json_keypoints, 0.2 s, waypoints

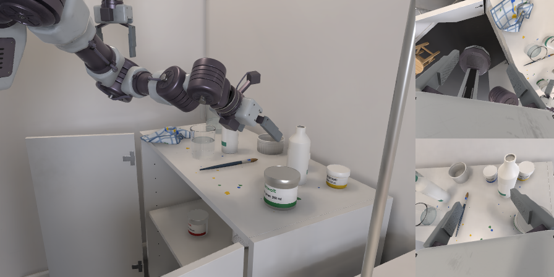R 419 -512 942, 70 -36 -61, -45 -89 0, 104. L 556 -32 1112, 0 0 -100, 0 -100 0, 104. Camera -360 -640 1176, 90 30 -31, 32 -95 0
{"right": {"points": [334.9, -469.2, 1015.9, 447.5, -456.7, 942.4, 391.4, -567.3, 942.2]}, "left": {"points": [556.3, -31.6, 1232.1, 556.3, -93.5, 1112.1, 556.3, 30.5, 1112.2]}}

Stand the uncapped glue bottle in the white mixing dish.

{"right": {"points": [350.4, -502.4, 994.7, 466.1, -505.6, 925.0, 396.9, -608.5, 925.1]}, "left": {"points": [556.4, -32.0, 1232.0, 556.4, -94.0, 1111.9, 556.4, 30.0, 1112.0]}}
